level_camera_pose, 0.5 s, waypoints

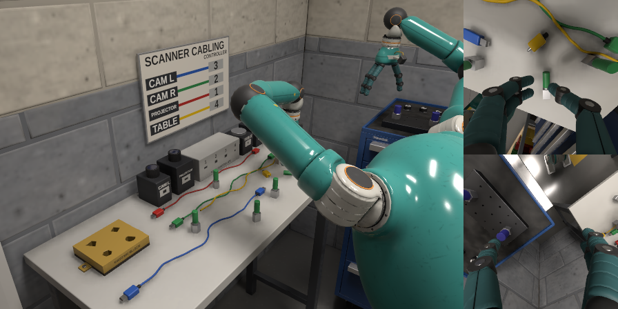R 535 368 1291, 0 100 0, -95 0 -31, 126, tips 0 -75 146, 12 74 147, -12 74 147. L 190 570 1133, -1 100 -5, 23 5 97, 22, tips 0 20 145, 12 -19 146, -12 -19 146. Base. Camera 634, 0 44 90, 100 0 0
R634592573500600500405500469126t500500500i500500500m500500500 L547643533499600495523505597022t500500500i500500500m500500500 B500500500

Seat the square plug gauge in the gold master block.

R634592573500600500405499469126 L549644536500600497517503598022
